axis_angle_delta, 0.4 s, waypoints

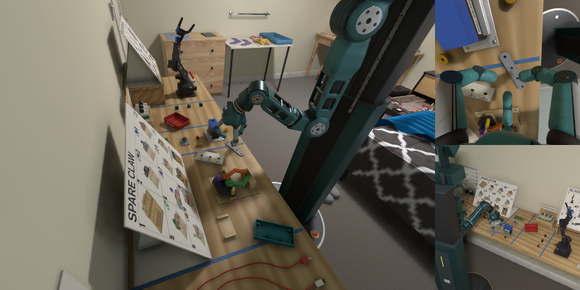R 331 -174 47, 1 -1 -100, -61 79 -2, 42, tips 0 -29 136, 26 15 137, -25 14 137. Base. Camera 736 353 565, -42 -65 -64, -86 51 5

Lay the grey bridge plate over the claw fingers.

position: -0.2 -0.1 -5.0; rotation: 0.51 0.67 -0.54 1.1; gripper: 4.2; index: 0.0 0.0 0.0; middle: 0.0 0.0 0.0
base: 0.0 0.0 0.0
